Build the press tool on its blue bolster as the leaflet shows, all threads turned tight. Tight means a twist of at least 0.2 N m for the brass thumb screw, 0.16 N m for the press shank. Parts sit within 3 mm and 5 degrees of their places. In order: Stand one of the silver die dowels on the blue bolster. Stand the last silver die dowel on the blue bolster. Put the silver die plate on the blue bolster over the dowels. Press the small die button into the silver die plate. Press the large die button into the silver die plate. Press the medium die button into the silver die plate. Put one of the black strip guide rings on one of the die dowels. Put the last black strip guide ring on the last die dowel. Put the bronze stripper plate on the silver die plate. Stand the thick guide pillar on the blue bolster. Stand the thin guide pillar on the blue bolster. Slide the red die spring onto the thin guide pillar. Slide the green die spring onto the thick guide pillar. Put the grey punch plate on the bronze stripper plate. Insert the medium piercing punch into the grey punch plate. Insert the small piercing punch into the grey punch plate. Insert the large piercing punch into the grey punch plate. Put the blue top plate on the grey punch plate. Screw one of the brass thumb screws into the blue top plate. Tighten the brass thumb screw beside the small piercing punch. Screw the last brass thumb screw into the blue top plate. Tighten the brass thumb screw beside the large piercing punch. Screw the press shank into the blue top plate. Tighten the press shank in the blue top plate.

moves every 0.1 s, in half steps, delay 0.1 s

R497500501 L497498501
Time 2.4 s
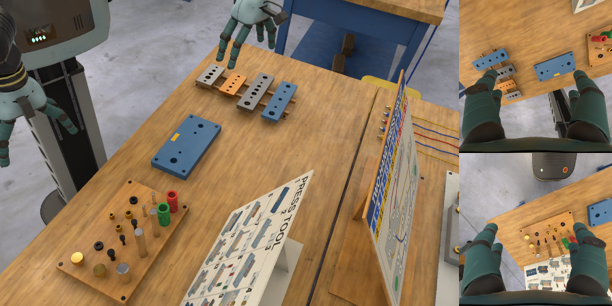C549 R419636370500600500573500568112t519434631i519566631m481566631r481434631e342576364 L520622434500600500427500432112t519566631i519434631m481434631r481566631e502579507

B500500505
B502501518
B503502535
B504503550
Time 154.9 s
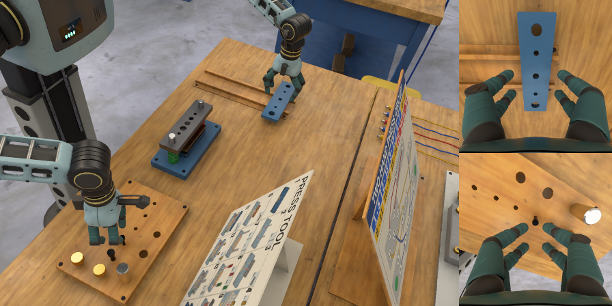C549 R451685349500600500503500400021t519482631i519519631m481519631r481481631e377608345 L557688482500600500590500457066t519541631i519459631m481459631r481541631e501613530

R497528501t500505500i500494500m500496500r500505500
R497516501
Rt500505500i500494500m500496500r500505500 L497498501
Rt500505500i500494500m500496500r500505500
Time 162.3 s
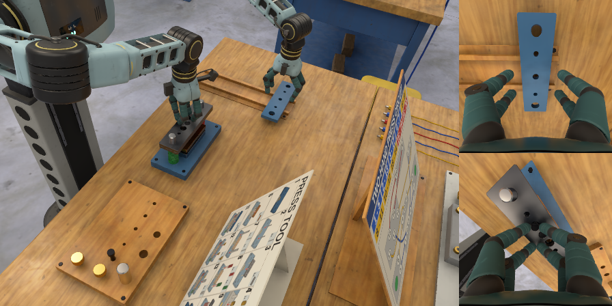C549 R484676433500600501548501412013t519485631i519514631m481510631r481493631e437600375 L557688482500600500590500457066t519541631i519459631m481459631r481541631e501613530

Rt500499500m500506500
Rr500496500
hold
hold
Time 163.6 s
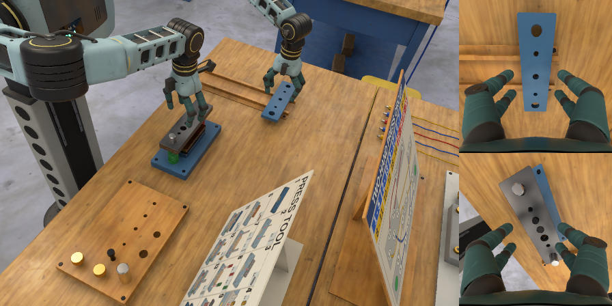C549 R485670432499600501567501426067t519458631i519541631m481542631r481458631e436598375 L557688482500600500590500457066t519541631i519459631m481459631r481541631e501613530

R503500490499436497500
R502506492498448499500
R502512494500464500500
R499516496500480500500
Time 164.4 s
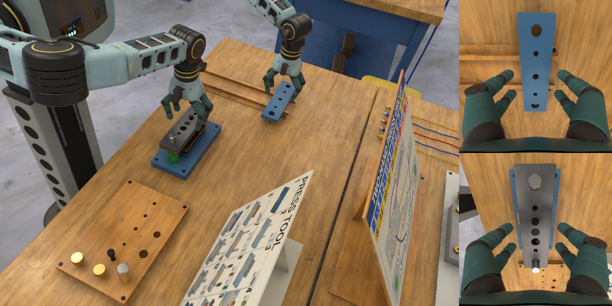C549 R486674430500600500590500457067t519458631i519542631m481542631r481458631e436600374 L557688482500600500590500457066t519541631i519459631m481459631r481541631e501613530

R496558499
R498566499
R498566499
R496554499
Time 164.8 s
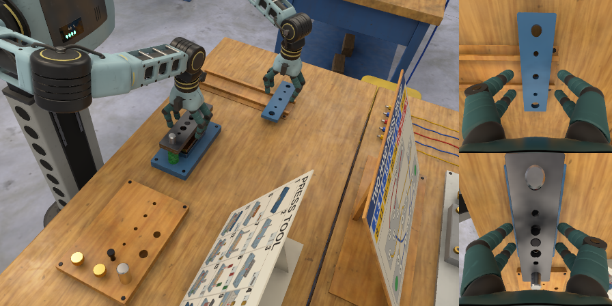C549 R486682430500600500590500457067t519458631i519542631m481542631r481458631e437604375 L557688482500600500590500457066t519541631i519459631m481459631r481541631e501613530

R496540499t500506500i500494500m500494500r500506500
R496524499t500512500i500488500m500488500r500512500
R496512499500498500500t500501500i500498500m500498500r500502500
Rt500505499i500491499m500491499r500509499
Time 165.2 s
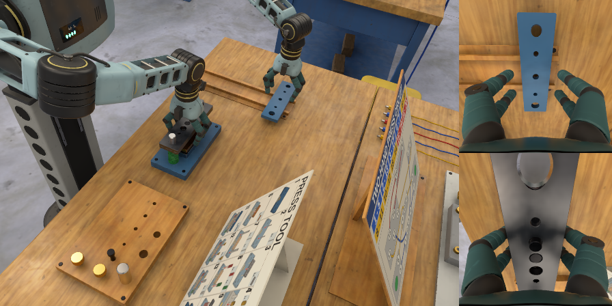C549 R486688430500600500590500457058t519463631i519537631m481537631r481463631e438608376 L557688482500600500590500457066t519541631i519459631m481459631r481541631e501613530

R496500499500500500500t500510498i500483497m500483497r500515497
Rt500517497i500473494m500474494r500525494
Rm500475494r500524494
hold
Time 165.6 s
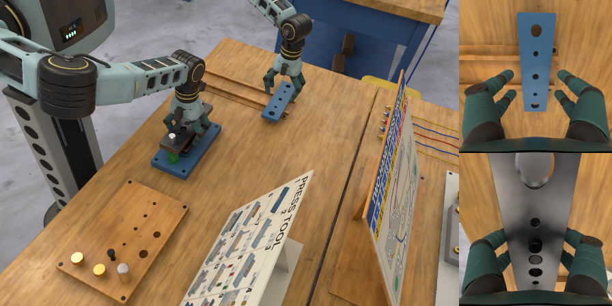C549 R486689430500600500590500457050t519467630i519533631m481533631r481467631e438608376 L557688482500600500590500457066t519541631i519459631m481459631r481541631e501613530

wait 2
R497498497
R497498495
R498498493
hold
R499498496
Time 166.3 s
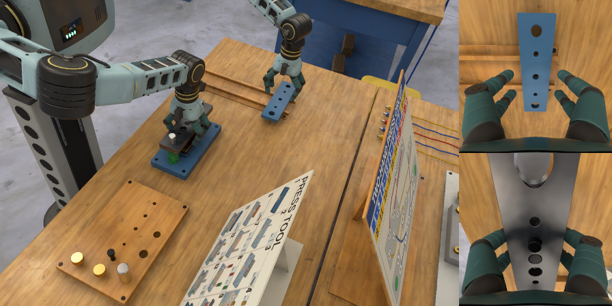C549 R486689430500600500590500457050t519467630i519533631m481533631r481467631e438608375 L557688482500600500590500457066t519541631i519459631m481459631r481541631e501613530

R497498495
R495498496
R494498498
R496498499
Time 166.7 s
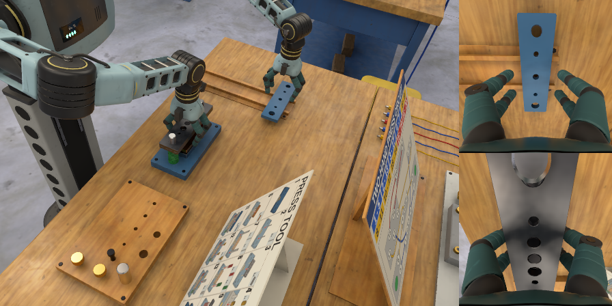C549 R486689430500600500590500457050t519467630i519533631m481533631r481467631e438608375 L557688482500600500590500457066t519541631i519459631m481459631r481541631e501613530

R497498501
R497498503t500511498i500482496m500482496r500518496
Rt500504499i500494499m500494499r500506499
Rt500499500i500501500m500501500r500499500
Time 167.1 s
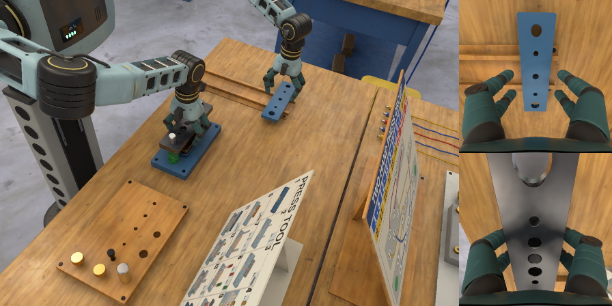C549 R486689430500600500590500457051t519467630i519533631m481533631r481467631e438608375 L557688482500600500590500457066t519541631i519459631m481459631r481541631e501613530

Rt500497500i500503500m500503500r500497500
Rt500495500i500505500m500505500r500495500
R497488501t500492500i500508500m500508500r500492500
R498474499i500506500m500506500r500494500
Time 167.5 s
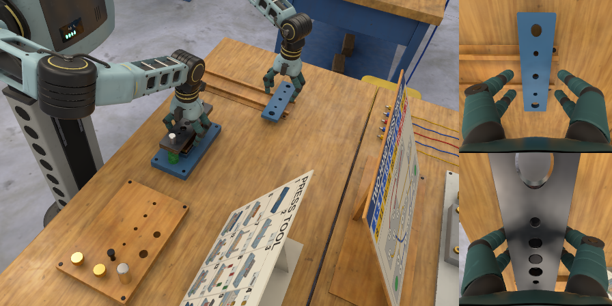C549 R486689430500600500590500457059t519463630i519538631m481537631r481463631e438608376 L557688482500600500590500457066t519541631i519459631m481459631r481541631e501613530

R496452499t500497500
R496434499i500501500m500501500
R496422499t500500501
R498418499
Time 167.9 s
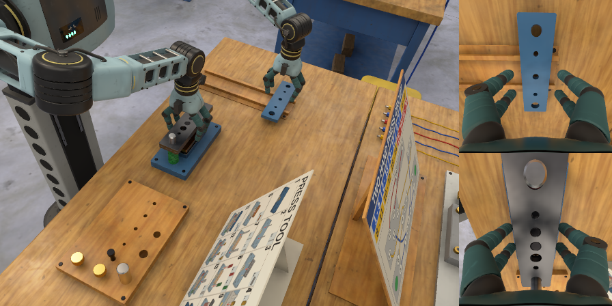C549 R486682430500600500590500457068t519458630i519542631m481542631r481458631e438605375 L557688482500600500590500457066t519541631i519459631m481459631r481541631e501613530

R499430502
R501444504
R499466504
hold
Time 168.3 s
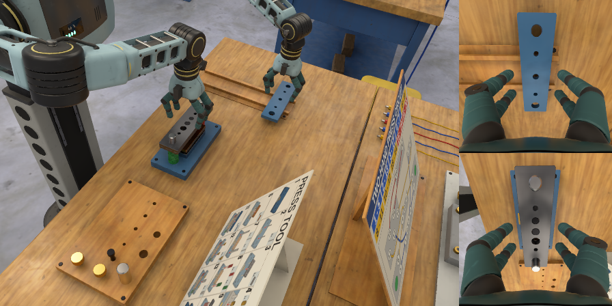C549 R486671430500600500590500457068t519458631i519542631m481542631r481458631e436600374 L557688482500600500590500457066t519541631i519459631m481459631r481541631e501613530

R497492501
hold
hold
hold
R493496489500508500500t500506499i500493500m500494500r500507500e494492494
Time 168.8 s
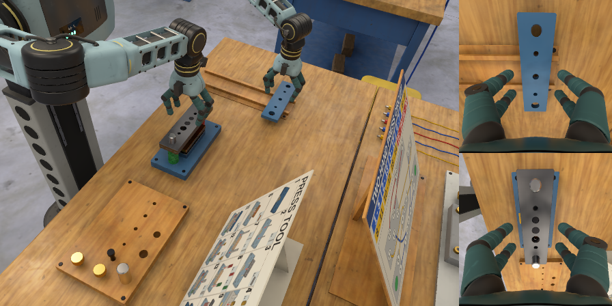C549 R486670431500600500590500457068t519458631i519542631m481542631r481458631e436599374 L557688482500600500590500457066t519541631i519459631m481459631r481541631e501613530

R487492475500518500500t500512499i500487500m500487500r500513500
R475486451500536500500t500512500
R466482427500554500500t500512500i500488500m500488500r500512500
R456482405500570500500t500512500i500488500m500488500r500512500
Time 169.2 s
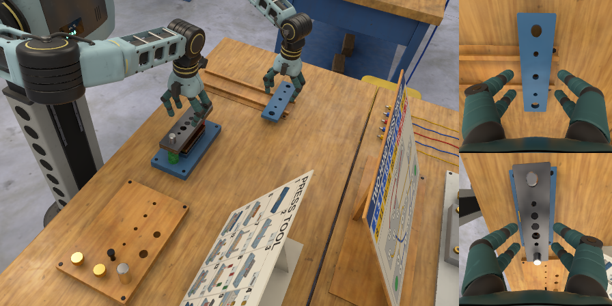C549 R485669428500600500587500450049t519468631i519533631m481533631r481468631e434598372 L557688482500600500590500457066t519541631i519459631m481459631r481541631e501613530

R450484390500582500500t500502500i500495500m500495500r500504500
R446490383500590500500t500507498i500488497m500487497r500512497
R443500380500594500500t500501500i500498500m500498500r500502500e407496436
R444512378499594502500t500508498i500490497m500490497r500511497e405502441
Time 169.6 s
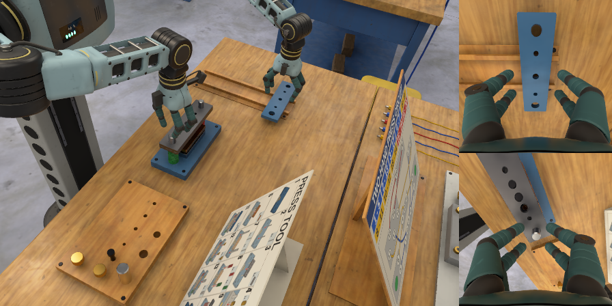C549 R480667415500600500565500424032t519476631i519524631m481524631r481476631e423596361 L557688482500600500590500457066t519541631i519459631m481459631r481541631e501613530

R444522378499594502500t500501501i500501501m500501501r500499501e405508448
R444526378499594502500t500503500i500493499m500493499r500507499
R444530378499594502500t500497502i500503502m500503502r500497502
R444532378499594502500t500499501m500503501r500496501
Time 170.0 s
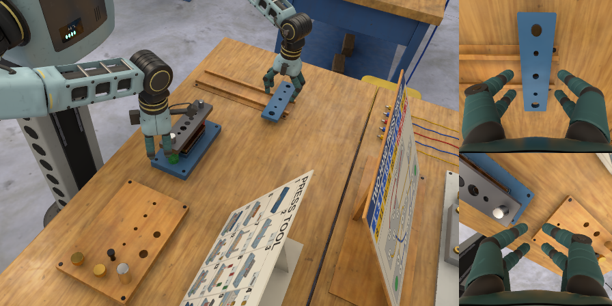C549 R471669394500600501514501401020t519481630i519517630m481517630r481483630e408597352 L557688482500600500590500457066t519541631i519459631m481459631r481541631e501613530

R444532378497594501500i500505501
R444532378497594501500
R441532379497594501500
R444532378497594501500
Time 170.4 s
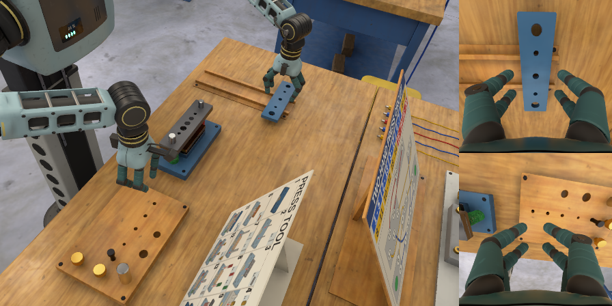C549 R463674375500600501465501406024t519480631i519520631m481520631r481480631e393601347 L557688482500600500590500457066t519541631i519459631m481459631r481541631e501613530

R443532380500594500500e430522495
R447530385498590499500
R451526395498582499500
R460520419497564501500
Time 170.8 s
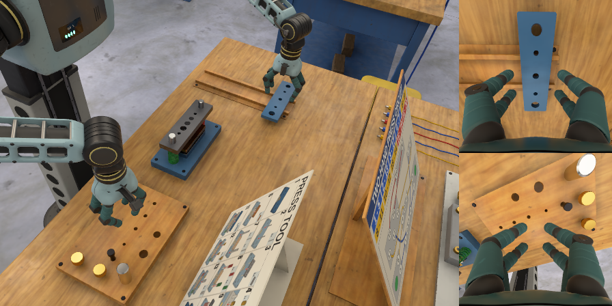C549 R455678358500600501428501430025t519480631i519521631m481520631r481479631e380605346 L557688482500600500590500457066t519541631i519459631m481459631r481541631e501613530

R472514441497546501500
R483510467
R492508485
R495506494
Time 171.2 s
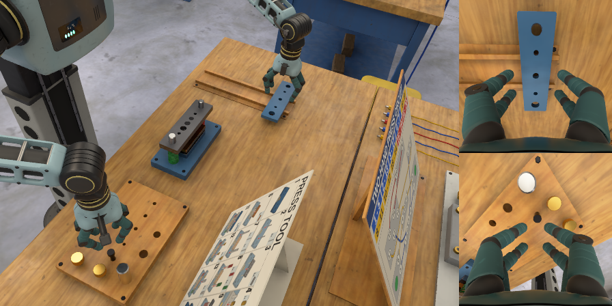C549 R450682345500600500409500460025t519480631i519521631m481520631r481479631e375607346 L557688481500600500590500457066t519541631i519459631m481459631r481541631e501613530

R498504499500502500500
hold
hold
hold
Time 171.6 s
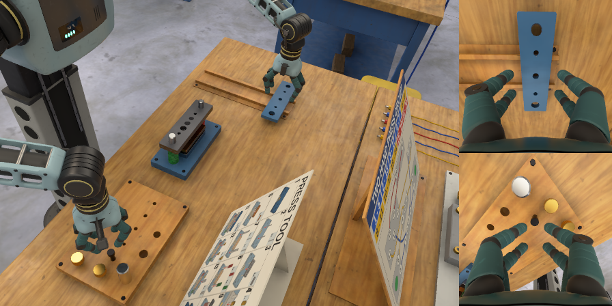C549 R449683344500600500408500462025t519480631i519521631m481520631r481479631e375607346 L557688481500600500590500457066t519541631i519459631m481459631r481541631e501613530

hold
hold
R499500504
hold
hold
R499498504
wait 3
R499506502
R499516502
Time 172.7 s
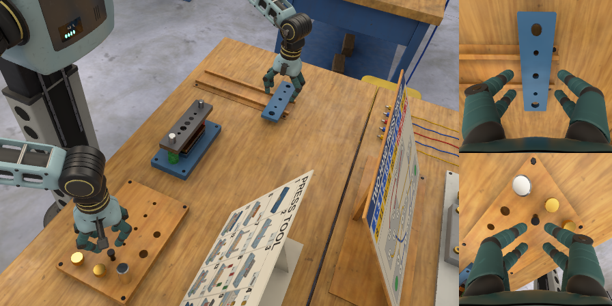C549 R449683344500600500408500462025t519480631i519521631m481520631r481479631e375607346 L557688481500600500590500457066t519541631i519459631m481459631r481541631e501613530

R497530501
R497538501
R497536501
R497528501t500505500i500495500m500495500r500505500
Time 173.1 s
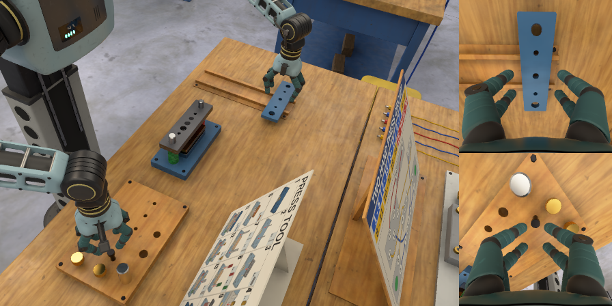C549 R449687344500600500408500462025t519480631i519521631m481520631r481479631e376608346 L557688481500600500590500457066t519541631i519459631m481459631r481541631e501613530

Ri500490500m500491500r500510500
Rt500505500m500496500
Rt500505500i500496500m500496500r500504500
R499500502t500502500m500499500
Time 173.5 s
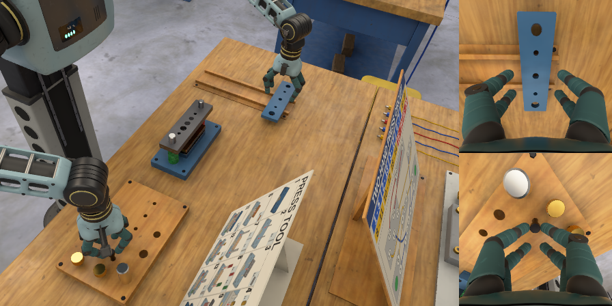C549 R449690344500600500408500462014t519484631i519514631m481514631r481486631e377609345 L557688481500600500590500457066t519541631i519459631m481459631r481541631e501613530

Rt500504498i500494498m500494498r500504498
Rt500507497i500488495m500490496r500509496
Rt500508496i500486494m500489495r500511495
R497496501
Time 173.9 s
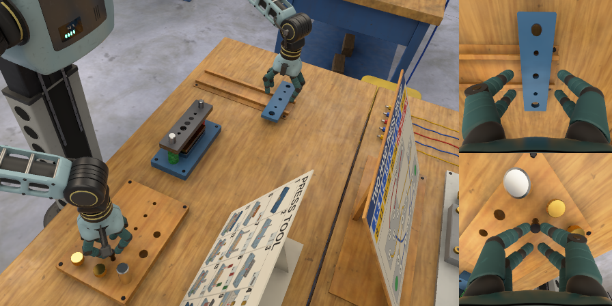C549 R450690344500600500408500462012t519486631i519514631m481511630r481489630e377609345 L557688482500600500590500457066t519541631i519459631m481459631r481541631e501613530

R497488501t500508497m500494498r500506498
R499474502i500487495
R500452506
R502434515
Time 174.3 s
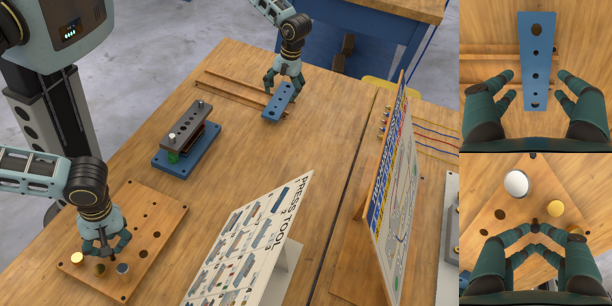C549 R449689344500600500408500462011t519486630i519513631m481506628r481494628e377608345 L557688481500600500590500457066t519541631i519459631m481459631r481541631e501613530

R510432541
R519438569e521480500
R528448599e540474500
R534452619500498500500e552468501
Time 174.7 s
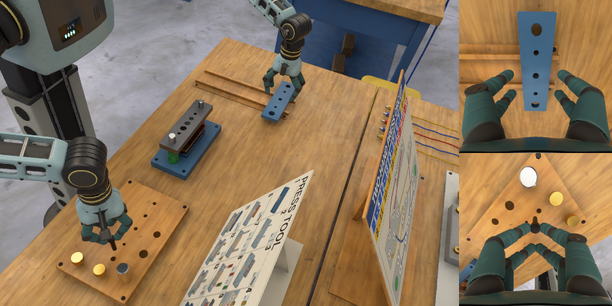C549 R451680349500600500408500462011t519486630i519513631m481506628r481494628e376607346 L557688481500600500590500457066t519541631i519459631m481459631r481541631e501613530

R537456631
R538458635
R537458637502498501500
R537458637
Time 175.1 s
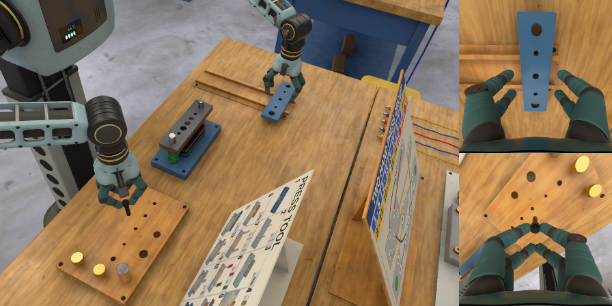C549 R457673368500600499408500461011t519486630i519513631m481506628r481494629e384602346 L557688482500600500590500457066t519541631i519459631m481459631r481541631e501614530

R537458639
R537458639e601460531
R539460640502498501500e608460542
R539460640e608460550
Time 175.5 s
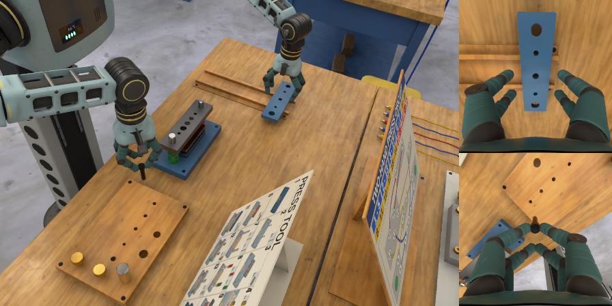C549 R462666388500600499408500460011t519486630i519513631m481506628r481494629e398597349 L557688482500600500590500457066t519541631i519459631m481459631r481541631e501614530

R539462640e608466558
R539466640e605470568
R540478640503498499500
R540492640
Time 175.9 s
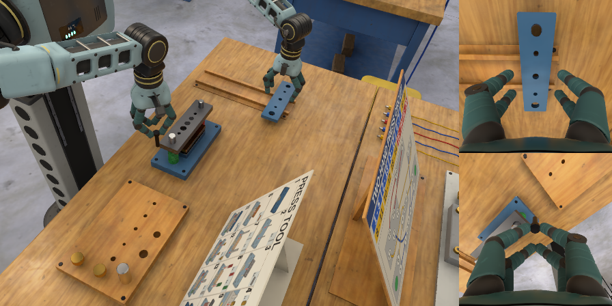C549 R468660409499600499409499460011t519486630i519513631m481506628r481494629e415590358 L557688482500600500590500457066t519541631i519459631m481459631r481541631e501613530

R538506635
R533514625
R526514600
R517512572
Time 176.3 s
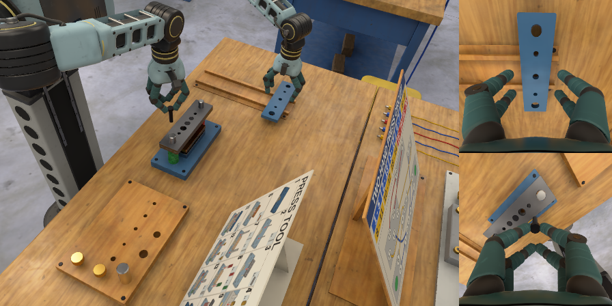C549 R475660430499600499409499459011t519486630i519513631m481506628r481494629e430589371 L557688482500600500590500457066t519541631i519459631m481459631r481541631e501613530

R510510541
R502510520
R500510506
R497508501
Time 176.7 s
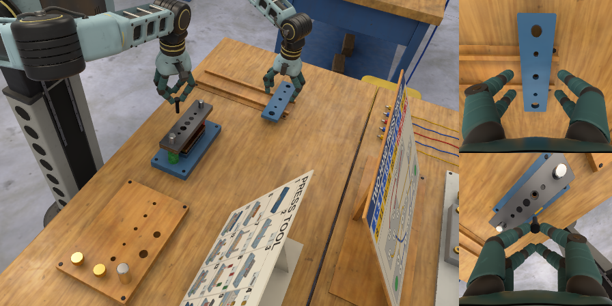C549 R477662439500600500409499459011t519486630i519513631m481506628r481494629e435590377 L557688482500600500590500457066t519541631i519459631m481459631r481541631e501613530

R498506499
R498504499
hold
R496502499i500486494
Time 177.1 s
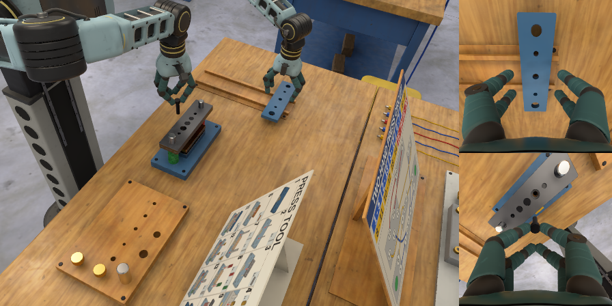C549 R477663439500600500409500459011t519486630i519513631m481506628r481494629e436591377 L557688482500600500590500457066t519541631i519459631m481459631r481541631e501613530

hold
R496500499
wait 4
R497500497
hold
hold
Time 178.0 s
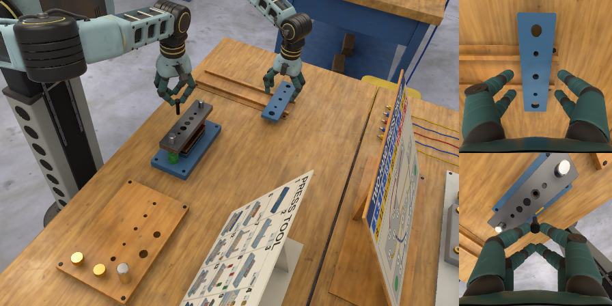C549 R477664439500600500409500459011t519486630i519513631m481506628r481494629e436591377 L557688482500600500590500457066t519541631i519459631m481459631r481541631e501613530

R496498499
R496498499
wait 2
R502500488
R508502475
R515504457
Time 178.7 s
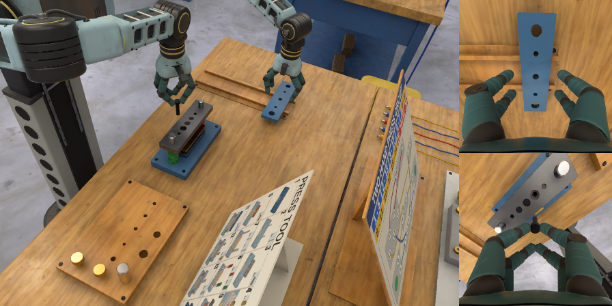C549 R477664439500600500409500459011t519486630i519513631m481506628r481494629e436591377 L557688482500600500590500457066t519541631i519459631m481459631r481541631e501613530

R519506445
R518512449
R512518460
R505522476
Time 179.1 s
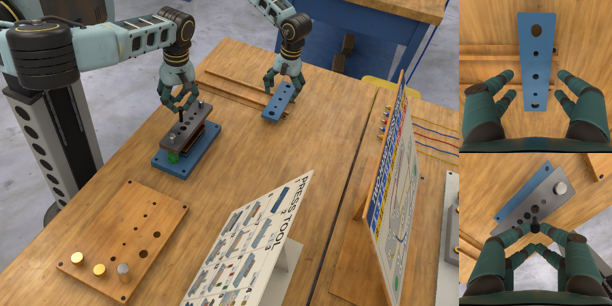C549 R480665432500600500409500459011t519486630i519513631m481506628r481494629e434592373 L557688482500600500590500457066t519541631i519459631m481459631r481541631e501613530

R502520488
R499518496
R498514499500500500500
R498512499
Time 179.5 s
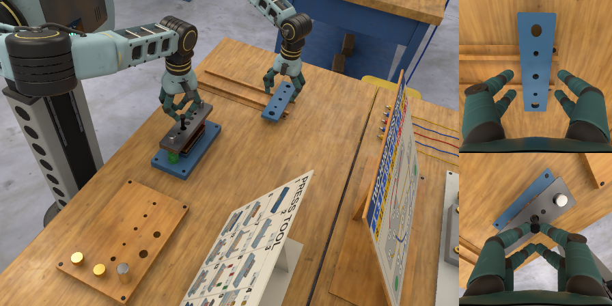C549 R481668429500600500409500459011t519486630i519513631m481506628r481494629e433594372 L557688482500600500590500457066t519541631i519459631m481459631r481541631e501613530

R498508499
hold
R496502499
hold
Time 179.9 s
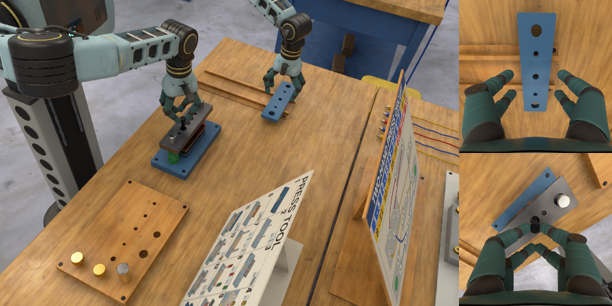C549 R481670429499600500409500459011t519486630i519513631m481506628r481494629e434595372 L557688482500600500590500457066t519541631i519459631m481459631r481541631e501613530

hold
hold
R498506499
R498512499
R496522499
